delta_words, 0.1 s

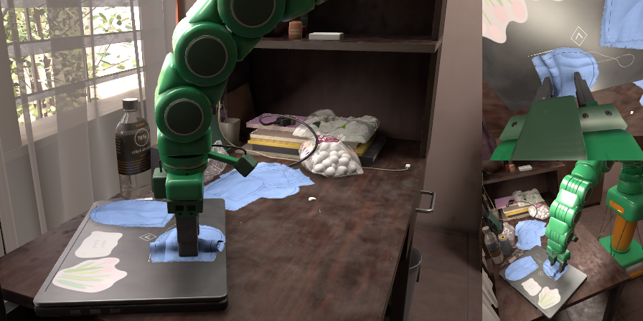R -82 339 671, -1 99 14, -5 -14 99, 45. Camera 382, 0 31 95, 100 1 0

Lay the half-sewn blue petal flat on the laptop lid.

R down 3 near 1 open 3
